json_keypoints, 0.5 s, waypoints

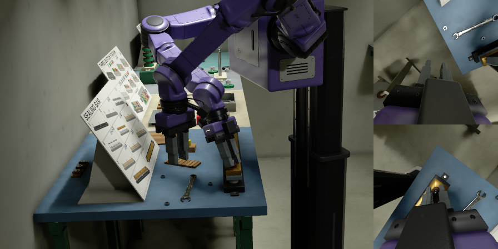R 236 141 83, -18 35 -92, 89 46 0, 19. L 420 260 172, 0 0 -100, -87 -50 0, 26. Base. Camera 686 1449 655, -23 -92 -31, -96 26 -6
{"right": {"points": [257.9, 99.5, 193.1, 218.5, 132.4, 82.9, 252.9, 150.5, 82.9]}, "left": {"points": [420.0, 260.3, 291.6, 400.2, 248.5, 171.7, 439.9, 271.2, 171.6]}, "base": [0.0, 0.0, 0.000]}

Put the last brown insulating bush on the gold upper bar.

{"right": {"points": [257.8, 99.2, 192.7, 211.9, 128.6, 82.5, 259.5, 153.6, 82.4]}, "left": {"points": [420.1, 260.0, 291.7, 400.3, 248.3, 171.8, 439.9, 270.9, 171.7]}}
